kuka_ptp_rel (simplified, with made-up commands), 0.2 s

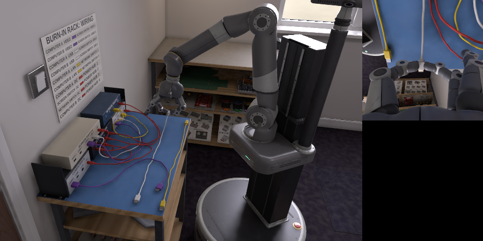R joints 49 3 7 123 -14 56 -27, 383 -286 48, 9 -6 -99, 85 -51 11, 9, tips 0 -20 157, 30 100 174, 0 12 160, -30 97 175. Torso joints 533. Base. Camera 811 855 756, -34 -78 -52, -92 38 3

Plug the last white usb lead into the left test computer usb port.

PTP_REL {A1 0.26, A2 -2.74, A3 -0.86, A4 -3.44, A5 -2.11, A6 7.53, A7 -3.22}
GRIP(0.0)
SET_index({index_x 0.0, index_y -3.6, index_z 1.7})
